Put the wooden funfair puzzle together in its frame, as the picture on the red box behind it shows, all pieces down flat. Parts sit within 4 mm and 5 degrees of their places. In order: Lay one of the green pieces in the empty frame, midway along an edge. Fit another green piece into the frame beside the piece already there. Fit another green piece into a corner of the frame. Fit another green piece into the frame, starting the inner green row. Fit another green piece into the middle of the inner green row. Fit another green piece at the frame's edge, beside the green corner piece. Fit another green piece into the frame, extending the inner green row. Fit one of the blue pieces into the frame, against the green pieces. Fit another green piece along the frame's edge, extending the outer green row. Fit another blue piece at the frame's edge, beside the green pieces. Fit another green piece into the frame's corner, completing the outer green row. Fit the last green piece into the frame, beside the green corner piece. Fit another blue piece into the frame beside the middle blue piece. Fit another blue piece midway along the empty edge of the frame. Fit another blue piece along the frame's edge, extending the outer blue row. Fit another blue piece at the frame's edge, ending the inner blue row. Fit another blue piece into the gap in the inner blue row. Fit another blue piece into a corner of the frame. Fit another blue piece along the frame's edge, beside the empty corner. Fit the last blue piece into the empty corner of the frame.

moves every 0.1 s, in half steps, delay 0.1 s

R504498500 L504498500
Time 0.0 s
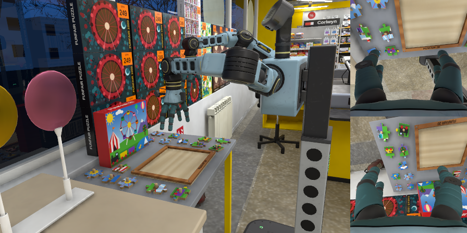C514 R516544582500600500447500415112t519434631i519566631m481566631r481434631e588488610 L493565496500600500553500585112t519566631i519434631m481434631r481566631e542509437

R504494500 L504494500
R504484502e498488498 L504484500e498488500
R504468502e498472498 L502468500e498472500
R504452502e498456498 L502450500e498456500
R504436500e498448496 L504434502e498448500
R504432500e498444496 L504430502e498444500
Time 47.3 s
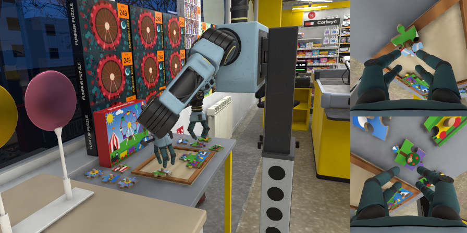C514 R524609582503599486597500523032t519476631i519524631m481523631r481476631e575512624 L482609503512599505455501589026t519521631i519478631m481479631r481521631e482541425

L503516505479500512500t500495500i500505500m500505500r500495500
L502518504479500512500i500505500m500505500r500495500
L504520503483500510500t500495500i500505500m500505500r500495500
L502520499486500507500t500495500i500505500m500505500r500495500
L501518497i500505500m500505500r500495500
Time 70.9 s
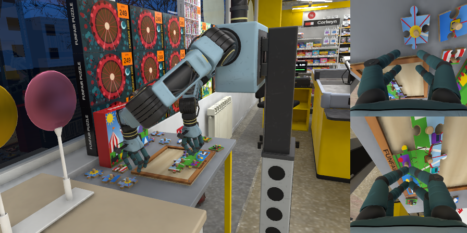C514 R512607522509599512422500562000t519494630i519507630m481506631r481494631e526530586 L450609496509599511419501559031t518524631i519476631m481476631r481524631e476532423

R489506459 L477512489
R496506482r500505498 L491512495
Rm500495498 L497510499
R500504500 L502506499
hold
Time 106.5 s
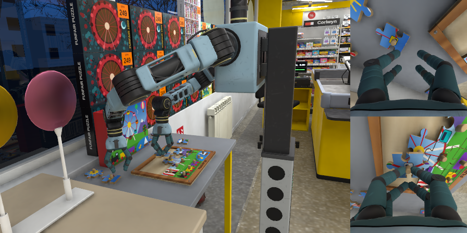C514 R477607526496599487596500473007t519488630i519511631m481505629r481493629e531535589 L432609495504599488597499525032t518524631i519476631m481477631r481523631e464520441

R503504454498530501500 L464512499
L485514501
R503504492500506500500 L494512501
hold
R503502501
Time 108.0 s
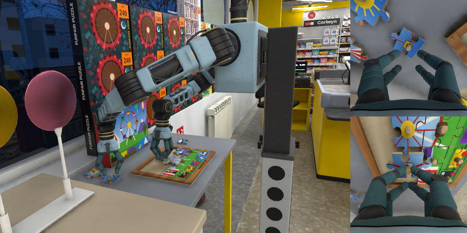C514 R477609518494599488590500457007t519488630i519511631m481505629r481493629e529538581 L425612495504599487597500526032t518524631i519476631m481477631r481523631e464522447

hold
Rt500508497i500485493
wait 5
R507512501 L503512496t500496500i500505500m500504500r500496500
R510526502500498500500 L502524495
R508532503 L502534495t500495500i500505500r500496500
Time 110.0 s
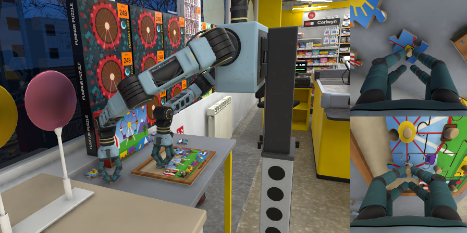C514 R477617518494599488591500458007t519488631i519510631m481505629r481493629e530540579 L424618494503599487597500526009t518514631i519489632m481489631r481511631e465525450

Lm500504500r500501500
hold
Lm500504501r500503500
Rt500506498i500489495m500494497r500506497 Lt500499500i500502500m500501500r500498500
Rt500502499i500496498m500498499r500502499 L502492499t500496499i500507498m500504498r500493498
R502496499t500499500i500501500m500501500r500499500 L503484501t500492497i500511495m500508495r500488495
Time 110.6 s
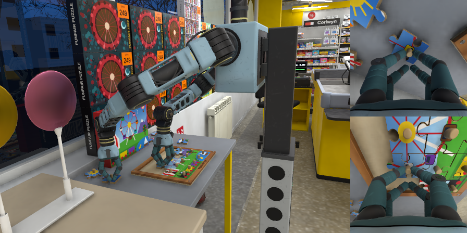C514 R477617518494599488591500457007t519487631i519511631m481505629r481493629e530540579 L425618494504599487597500526010t518514631i519488631m481494631r481510631e465525450

R502486499t500497500i500503500m500503500r500497500 L505468502498496501500t500491496i500513494m500510494r500487494
R503476501t500495500i500505500m500505500r500495500 L512454507498488501500r500489495
R503464507t500488500i500513500m500515501r500487501 L527446520500466500500t500492497i500512495m500510495r500489495
R508458516t500491500i500511500m500515501r500487501 L545448534500440500500
R514464538m500512501r500489501 L562458552500412500500
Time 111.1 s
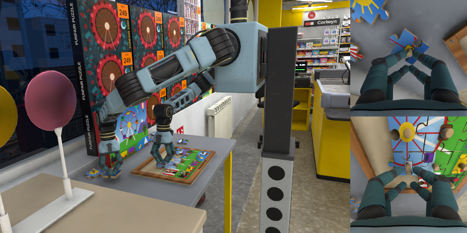C514 R477613518494599488591500457023t519479631i519519631m481514630r481485630e530539580 L427612496504599487594500535006t518512630i519490631m481495629r481507630e464523447

R522474565t500499500i500503500m500507501r500493501 L576470566500390500500
R530486596500502500500 L585482577499378498500
R537492620 L586490583499370498500
R541496633 L585494586499368498500
R543498641 L583498587500366500500
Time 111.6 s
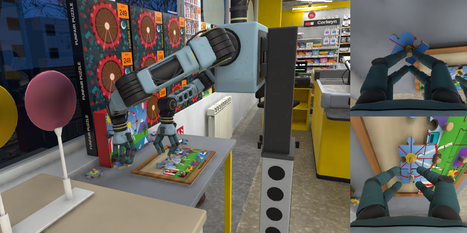C514 R482609534494599487590500457032t519476631i519524631m481523631r481476631e536537593 L441607509512599494546500589006t518513630i519490631m481495629r481507630e464523448

R544500643 L581498586500366500500
R544500643 L578498585502366499500
R544500643500502500500 L573498583502366499500
R545500642 L570498582502366499500
R545500642 L565498582500364500500
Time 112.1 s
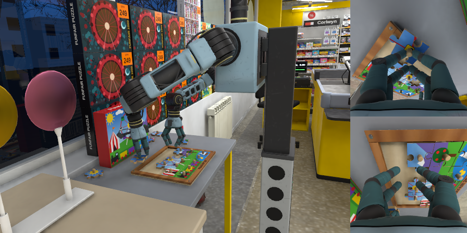C514 R490609562493599487590500456032t519476631i519524631m481524631r481476631e551531610 L456607526512599505459500591006t518513630i519490631m481495629r481507630e466528452

R543498641 L565500580500366500500
R541498638 L560498575502368499500
R540498631502502499500 L555500569502374499500
R534502614 L547500557502392499500
R530504592 L538502544502412499500
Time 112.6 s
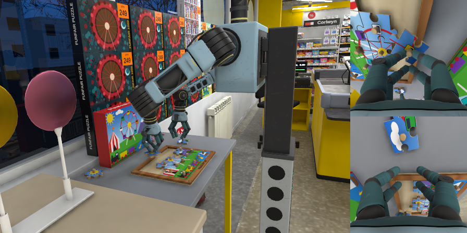C514 R498609589493599487590500456032t519476631i519524631m481524631r481476631e566524619 L467607541504599513404500527006t518513630i519490631m481495629r481507630e471534459

R520510561 L526504527500440500500
R513514536 L516506515500462500500
R505514515 L507506506
R503512505 L504506500
L502506499
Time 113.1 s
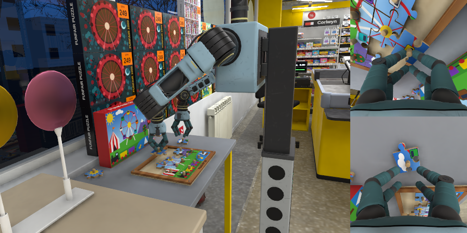C514 R501611599493599487589500455032t519476631i519524631m481524631r481476631e571522621 L471608547499599513400500492006t518513630i519490631m481495629r481507630e474537464

hold
hold
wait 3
L500498496
R500498496 L499498494
R499498494
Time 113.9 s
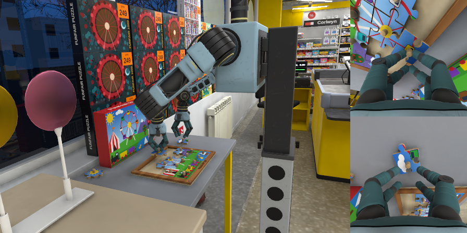C514 R501612599493599488589500455032t519476631i519524631m481524631r481476631e571522621 L472609547499599513400500492006t518513630i519490631m481495629r481507630e474538464

L500500496
hold
hold
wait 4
R499510498t500505500i500496500m500495500r500505500 L500512500497494499500
R499522498 L501524502495488498500
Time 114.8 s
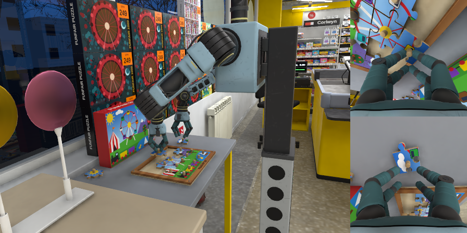C514 R501612599493599488589500455032t519476631i519524631m481524631r481476631e571522621 L471609546499599513400500492006t518513630i519490631m481495629r481507630e474538464

R499530498i500496500m500495500 L502530504
R499530498t500505500i500496500m500495500r500505500 L501528502i500513494
R499524498i500496500m500495500r500505500 L502524499
R500516496t500504500i500496500m500495500 L501520497
Rt500505500i500496500m500495500r500505500 L501516497
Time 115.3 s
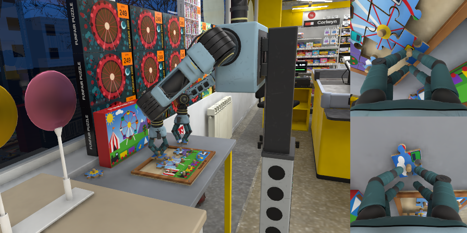C514 R501617599494599487589500455019t519483631i519518631m481517631r481483631e570524619 L471614547499599511401501487006t518513630i519490631m481495629r481507630e476539467

Ri500496500m500495500r500505500 L501514497
Rt500505500i500496500m500495500r500505500 L501510497
Rt500505500i500496500m500495500r500505500
Rt500499500i500498500m500495500r500505500 L501502497
Rt500499500i500501500m500495500r500505500
